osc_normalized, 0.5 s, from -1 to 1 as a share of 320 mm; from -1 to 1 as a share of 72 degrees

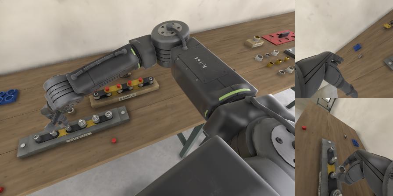R 480 79 85, 0 0 -100, 76 64 0, 11, tips 14 23 104, 13 57 105, 5 37 55, -9 35 48, -18 34 44. L 476 402 302, 0 0 -100, -100 0 0, 81, tips 13 10 103, 18 -89 104, 3 -90 105, -11 -90 102, -24 -88 86. Base. Head -33 51. Camera 117 -39 520, 52 -34 -78, -54 -84 0

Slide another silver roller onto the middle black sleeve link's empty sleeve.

[0.000, -0.004, 0.000, 0.000, 0.000, 0.000, 1.00, 0.000, 0.000, 0.000, 0.000, 0.000, 0.000, 0.000, 0.000, 0.000, 0.000, 0.000, 0.000, 0.000, 0.000, 0.000, 0.000, 0.000, 0.000, 0.000, 0.000, 0.000, -1.00, 0.000, 0.000, 0.000, 0.000, 0.000, 0.000, 0.000, 0.000, 0.000, 0.000, 0.000, 0.000, 0.000, 0.000, 0.000, 0.000, 0.000, 0.000, 0.000, 0.000]
